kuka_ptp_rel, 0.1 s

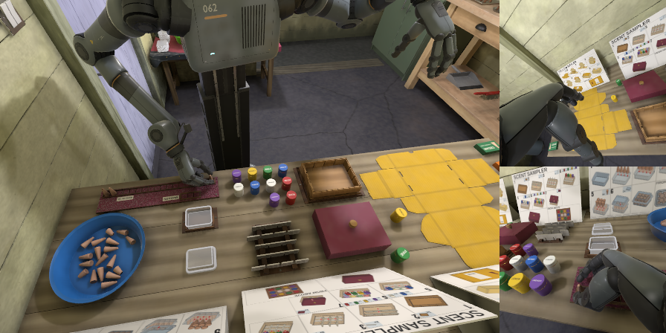R joints -46 49 -31 121 -23 -11 105, 271 -175 857, 9 68 -73, 93 -31 -17, 9, tips 17 29 124, 25 64 126, 6 43 75, -13 40 66. L joints -25 60 57 126 -107 92 -167, 371 420 1226, 1 0 -100, -98 -17 -1, 96, tips 17 13 122, 29 -106 123, 6 -107 125, -18 -107 121. Torso joints 788. Base. Camera 796 -207 1551, -59 21 -78, 35 94 -1

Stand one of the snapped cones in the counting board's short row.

R: PTP_REL {A1 -0.88, A2 1.32, A3 0.70, A4 1.93, A5 0.53, A6 -1.04, A7 0.33}
R: GRIP(8.8)
